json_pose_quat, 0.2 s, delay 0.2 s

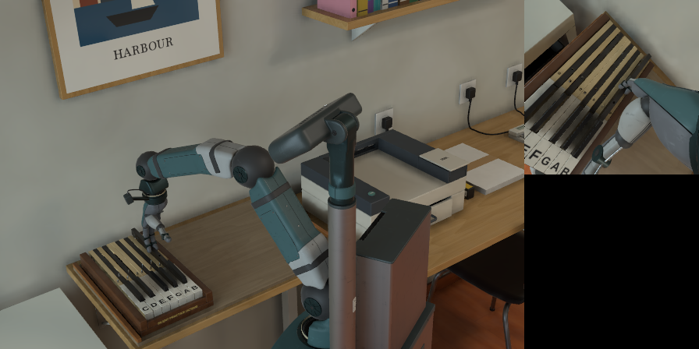R 570 -48 114, -53 29 -80, 70 -38 -60, 96, tips 15 -36 106, 23 130 107, 3 131 108. Base. Camera -565 1290 1233, 46 -76 -47, -87 -49 -5
{"arm": {"position": [0.570, -0.048, 0.114], "rotation": [0.274, -0.815, -0.484, 0.164], "gripper": 0.096, "thumb": [0.015, -0.036, 0.106], "index": [0.023, 0.130, 0.107], "middle": [0.003, 0.131, 0.108]}, "base": [0.000, 0.000, 0.000]}

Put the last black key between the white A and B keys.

{"arm": {"position": [0.571, -0.049, 0.112], "rotation": [0.276, -0.814, -0.483, 0.166], "thumb": [0.016, -0.037, 0.106], "index": [0.000, 0.126, 0.105], "middle": [0.026, 0.127, 0.107]}}
